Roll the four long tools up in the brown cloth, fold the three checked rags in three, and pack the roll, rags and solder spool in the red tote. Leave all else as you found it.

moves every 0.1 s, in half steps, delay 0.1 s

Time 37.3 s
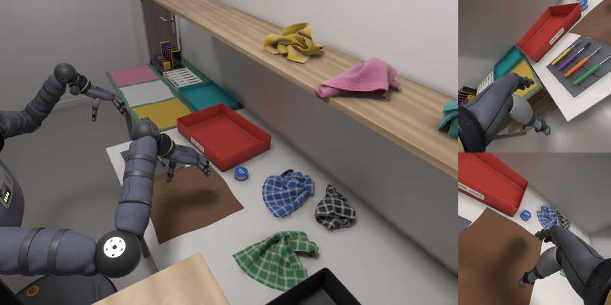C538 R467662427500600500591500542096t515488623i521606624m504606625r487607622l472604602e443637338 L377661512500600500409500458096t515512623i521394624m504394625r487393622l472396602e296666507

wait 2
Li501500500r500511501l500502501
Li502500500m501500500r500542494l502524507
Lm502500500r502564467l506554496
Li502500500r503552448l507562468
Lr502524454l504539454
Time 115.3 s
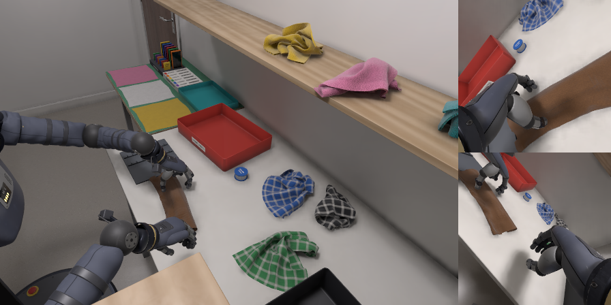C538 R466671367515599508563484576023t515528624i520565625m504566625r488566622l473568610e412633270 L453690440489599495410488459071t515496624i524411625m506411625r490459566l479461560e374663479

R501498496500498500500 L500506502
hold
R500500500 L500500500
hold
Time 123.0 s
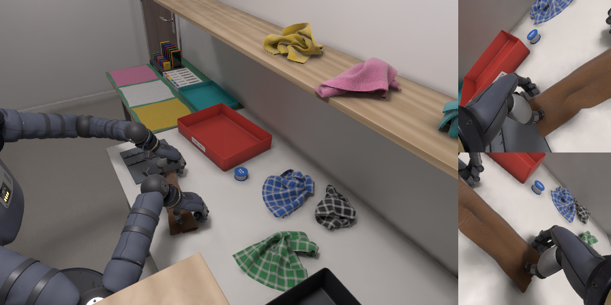C538 R468691406496600497583506556039t515520624i521574625m504574625r488574622l472577610e436651315 L446691459495600498407495463039t515480625i524426626m506426625r491460566l479461559e360662495

hold
L500500500
hold
R500502500 L500502500
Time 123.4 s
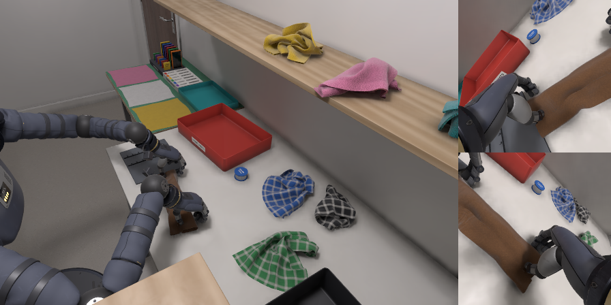C538 R468691406496600497583506556039t515520624i521574625m504574625r488574622l472577610e436651315 L446691459495600498407495463039t515480625i524426626m506426625r491460566l479461559e360663495

R500504500
R500506500 L500502500
R500506500 L500502500
R500506500 L500504500
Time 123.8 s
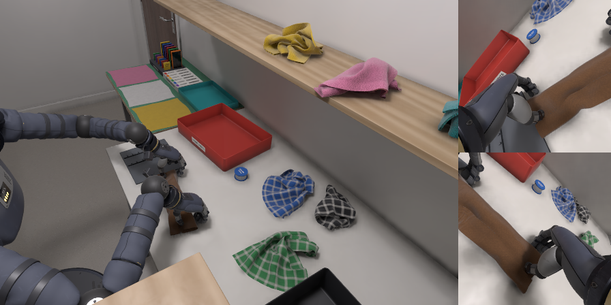C538 R468692406496600497583506556039t515520624i521574625m504574625r488574622l472577610e436652315 L446692459495600498407495463039t515480625i524426626m506426625r491460566l479461559e360663494

R500504500
R500504500
R500506498 L498502498
hold
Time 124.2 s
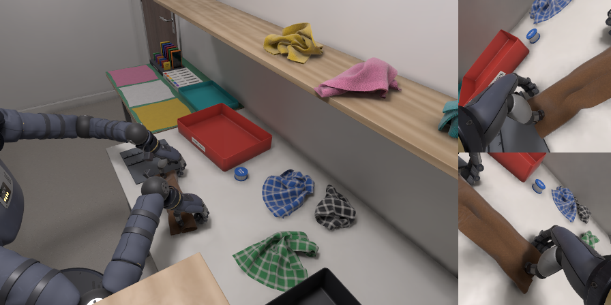C538 R468693406496600497583505556039t515520624i521573625m504574625r488574622l472577610e436652314 L446692459495600498407495463039t515480625i524426626m506426625r491460566l479461559e360663494

L500504500
hold
Ri501501501 L500502500
R498506498 L500502500
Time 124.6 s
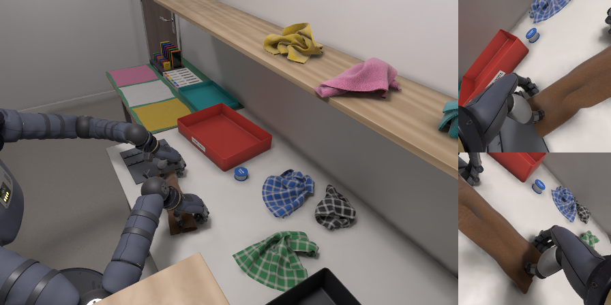C538 R468693406496600497583505556039t515520624i521574625m504574625r488574622l472577610e436652314 L446693459495600498407495463039t515480625i524426626m506426625r491460566l479461559e360663494

Rm501501500
hold
Rm500501500
Rm499500500 L500504500
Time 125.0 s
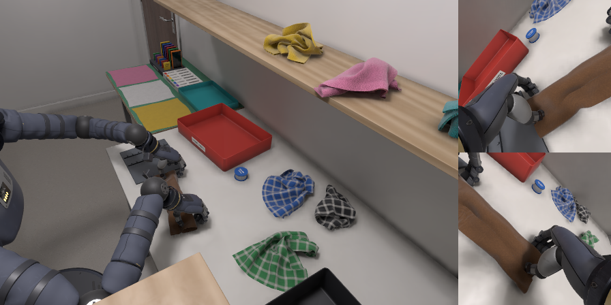C538 R468693406496600497583505556040t515520624i521574626m505575625r488574622l472577610e436652314 L446693459495600498407495463039t515480625i524426626m506426625r491460566l479461559e360663494

hold
Rt500501500i500498500m500498500r500498500 Lt500498500i500502500m500501500
Rt500504500i500494500m500495500r500495500l500497500 Lt500495500i500506500m500505500
Rr500495500 Lt500495500
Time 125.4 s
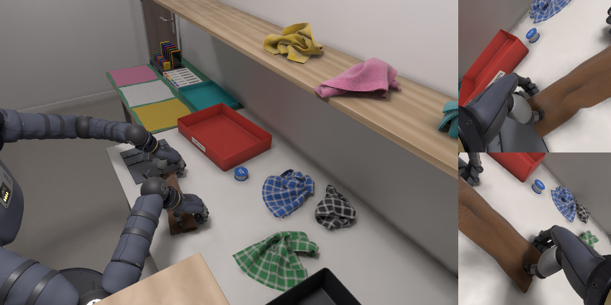C538 R468693406496600497583504556039t515520624i521574626m504574625r488573622l472577610e436652314 L446693459496600498407495463038t515480625i524426626m506426625r491460566l479461559e360663494

Rt500504500i500494500m500495500r500494500l500497500 Lt500494500i500506500m500505500
Rt500503500i500493499m500495500r500494500l500496500 Lt500494500i500506500m500505500
Rt500503500m500495500r500494500 Lt500495500i500506500m500505500
R500508500t500503500i500494500m500495500r500494500l500496500 Lt500494500i500506500m500505500
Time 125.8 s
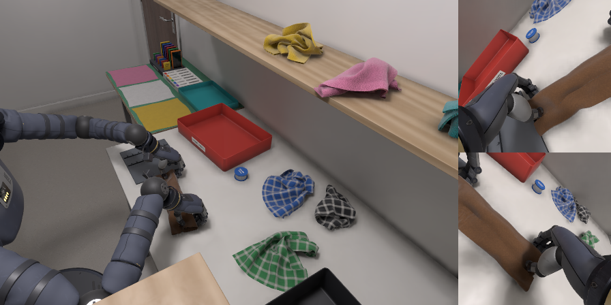C538 R468693406496600497583505556028t515524624i521567625m504567625r488566622l472572610e436652314 L446693459496600498407495463025t515473625i524433626m506433625r491460566l479461559e360663494

Rt500504500i500496500m500495500r500494500l500495500 Lt500494500i500507500m500505500
Rt500504500i500496500m500495500r500494500l500495500 Lt500494500i500507500m500505500
Rt500504500i500495500m500495500r500494500l500494500 Lt500494500i500507500m500505500
Rt500504500i500495500m500495500r500494500l500494500 Lt500493499i500507499m500505500
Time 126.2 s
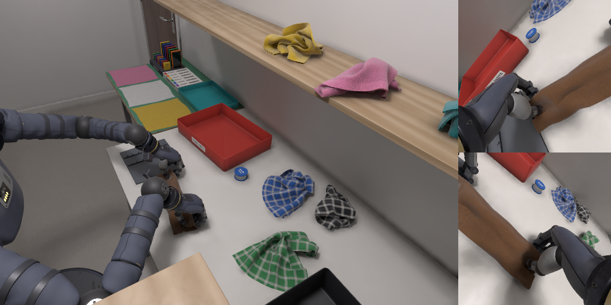C538 R468693407496600497583505556019t515528624i521562625m504561625r488559622l472567610e436652314 L446693459495600498407495463013t515468625i524441626m506438625r491460566l479461559e360663494

R498508498t500505500i500495500m500495500r500494500l500494500 Lt500493499i500507499m500505500
Rt500505500i500494500m500495500r500494500l500494500 Lt500492499i500507499m500506499
Rt500505500i500494500m500494500r500494500l500494500 Lt500497499m500506499
R500508498t500506500i500494500m500494500r500494499l500493500 Li499507499m500507499
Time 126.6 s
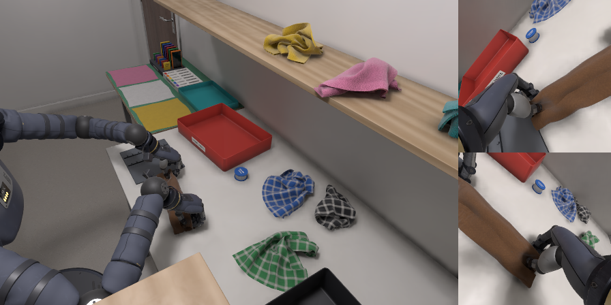C538 R468693406496600497583505556010t515531625i521557626m504556626r487551622l472559610e436652314 L446693459495600498407495463006t515465626i525446626m506442626r491460566l479461559e360663494

Rt500507499i500493499m500494499l501493499
Rt500508499i500492498m500494499l501493499 Li499506498m500507499
Rt500503499i500492498m500494499 Lt501487496i498506498m499506497
Rt501514496i499492497m501496498 Lt503472490i496511495m499512493r499500498l500499498
